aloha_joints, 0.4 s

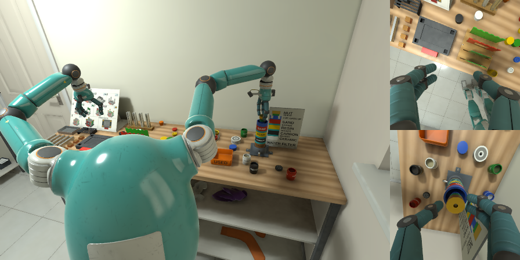R joints 118 36 99 78 74 96 101, 377 -618 230, 0 -1 -100, 98 -18 0, 43, tips 0 -31 145, 12 30 147, -12 29 146. L joints 103 69 -56 91 -86 99 -52, 546 245 284, 25 -5 -97, -16 -99 1, 70, tips 0 44 145, 12 -43 146, -12 -43 146. Torso joints 458. Base. Camera -528 -148 708, 87 -11 -49, -16 -99 -6
[1.793, 1.211, -0.976, 1.596, -1.505, 1.733, -0.914, 0.55, 0.000, 0.044, 0.145, 0.012, -0.043, 0.146, -0.012, -0.043, 0.146, 2.055, 0.630, 1.728, 1.354, 1.293, 1.677, 1.756, 0.34, 0.000, -0.031, 0.145, 0.012, 0.030, 0.147, -0.012, 0.029, 0.146, 0.458, 0.000, 0.000, 0.000]

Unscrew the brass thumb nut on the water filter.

[1.794, 1.211, -0.975, 1.596, -1.505, 1.734, -0.914, 0.56, 0.000, 0.044, 0.146, 0.012, -0.042, 0.146, -0.012, -0.042, 0.146, 2.016, 0.623, 1.686, 1.352, 1.339, 1.724, 2.573, 0.34, 0.000, -0.031, 0.145, 0.012, 0.030, 0.147, -0.012, 0.029, 0.146, 0.458, 0.000, 0.000, 0.000]
